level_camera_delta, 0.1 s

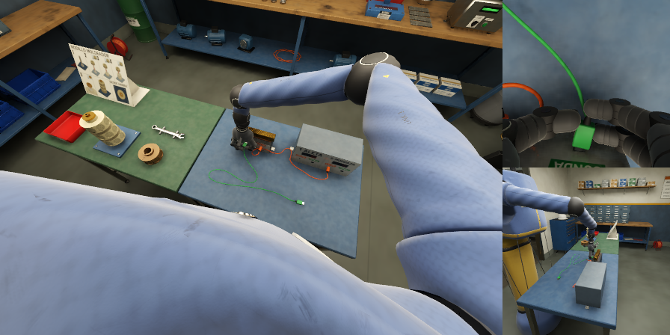R -45 828 544, 0 100 0, -96 0 27, 7, tips 0 -18 158, 15 6 158, -15 17 160. Base. Camera 864, 0 89 45, 100 0 0

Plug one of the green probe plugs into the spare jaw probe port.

R501500504500500500493t500516491i500490494m500486493 B500500500
